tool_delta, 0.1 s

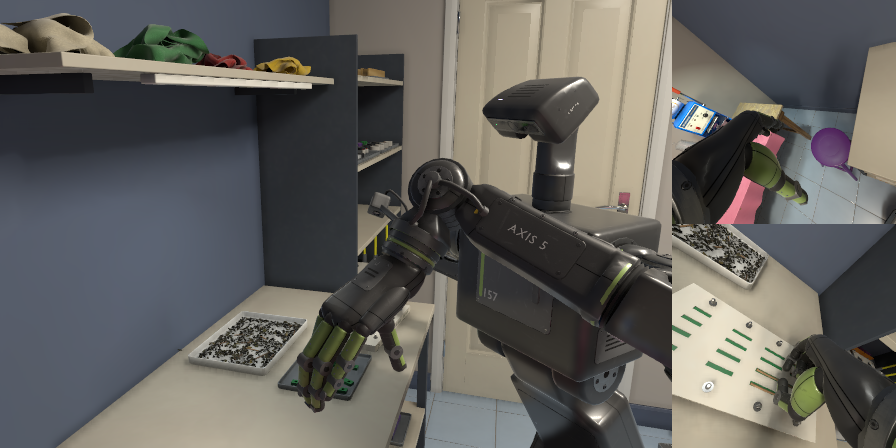R 129 623 1451, -1 100 -1, -86 0 51, 3, tips 17 34 107, 18 61 108, 6 43 74, -10 41 66, -22 39 59. L 18 300 513, 0 100 0, 88 0 48, 96, tips 15 12 123, 21 -106 124, 4 -106 125, -13 -107 122, -28 -104 102. Base. Camera 662, 0 24 97, 100 1 0

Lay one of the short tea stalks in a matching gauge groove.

R526523487500500507501t500500500i500500500m500500499r500500499l500500499 L500500500 B500500500
